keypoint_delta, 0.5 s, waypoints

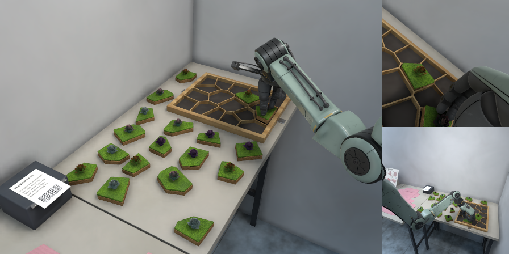R 252 611 946, 0 100 0, 46 0 89, 26, tips 20 32 149, 31 78 150, 8 77 150, -13 50 69. Base. Camera 671, 1 59 80, 100 -2 0

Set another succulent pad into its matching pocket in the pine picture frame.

R500513500506499514493499487t500506499i500496499m500496498r500500500
